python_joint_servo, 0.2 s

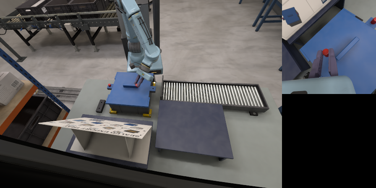R joints 10 16 34 128 -99 65 -68, 503 11 206, 52 -56 -64, -72 -69 2, 16. Torso joints 445. Base. Camera 1034 102 813, -59 -8 -80, 2 99 -12
arm.servo_j([0.177, 0.282, 0.599, 2.243, -1.736, 1.133, -1.192])
arm.gripper.move(0.016)
torso.move(0.445)
base.move(0.000, 0.000, 0.000)

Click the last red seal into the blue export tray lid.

arm.servo_j([0.031, 0.336, 0.591, 2.299, -1.933, 1.284, -1.056])
arm.gripper.move(0.000)
